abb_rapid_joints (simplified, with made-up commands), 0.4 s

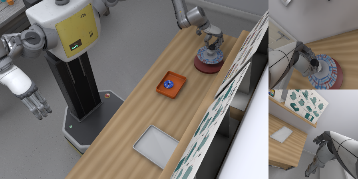R joints 59 116 -29 110 -71 76 -157, 443 -409 496, 0 0 -100, 100 0 0, 104, tips 9 -10 133, 25 112 135, 7 113 135, -11 113 131. L joints 31 87 -48 116 42 -71 93, 581 536 146, 1 0 -100, -74 -68 -1, 26, tips 15 -30 134, 25 -71 135, 6 -73 135, -11 -67 132. Torso joints 730. Base. Camera 1070 -522 1187, -46 41 -78, 73 68 -7
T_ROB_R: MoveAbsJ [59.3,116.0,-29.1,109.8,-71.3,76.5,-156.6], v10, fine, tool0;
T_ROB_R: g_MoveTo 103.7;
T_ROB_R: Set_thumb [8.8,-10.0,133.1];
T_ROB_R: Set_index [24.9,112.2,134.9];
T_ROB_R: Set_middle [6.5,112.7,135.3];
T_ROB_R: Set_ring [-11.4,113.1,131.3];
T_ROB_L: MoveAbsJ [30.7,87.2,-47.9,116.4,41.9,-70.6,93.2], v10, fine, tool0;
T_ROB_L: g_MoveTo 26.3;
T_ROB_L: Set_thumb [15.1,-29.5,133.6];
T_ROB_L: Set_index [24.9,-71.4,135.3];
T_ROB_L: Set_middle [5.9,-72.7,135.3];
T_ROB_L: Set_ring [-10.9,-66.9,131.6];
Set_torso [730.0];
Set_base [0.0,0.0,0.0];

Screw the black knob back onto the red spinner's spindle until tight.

T_ROB_R: MoveAbsJ [59.3,116.0,-29.1,109.8,-71.3,76.4,-156.6], v10, fine, tool0;
T_ROB_L: MoveAbsJ [30.7,86.5,-47.9,116.0,42.2,-73.6,96.0], v30, fine, tool0;
T_ROB_L: g_MoveTo 11.7;
T_ROB_L: Set_thumb [15.1,-50.4,127.6];
T_ROB_L: Set_index [23.6,-58.2,131.6];
T_ROB_L: Set_middle [5.9,-64.6,133.0];
Set_base [0.1,0.0,0.0];
